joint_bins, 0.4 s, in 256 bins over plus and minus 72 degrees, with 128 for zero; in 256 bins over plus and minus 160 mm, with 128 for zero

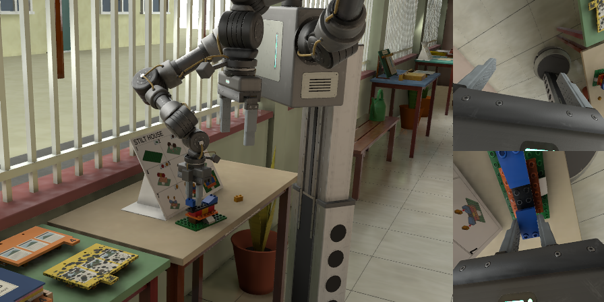R joints 60 19 -114 114 -70 -40 156, 289 -146 87, 0 0 -100, -46 89 0, 30. L joints -29 128 20 115 -62 23 138, 427 468 466, 0 0 -100, 0 -100 0, 110. Torso joints 928. Base. Camera 894 1481 725, -39 -88 -26, -92 39 4

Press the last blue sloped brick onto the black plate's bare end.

127 128 128 127 129 128 126 0 128 128 128 128 128 128 128 255 128 128 128 128
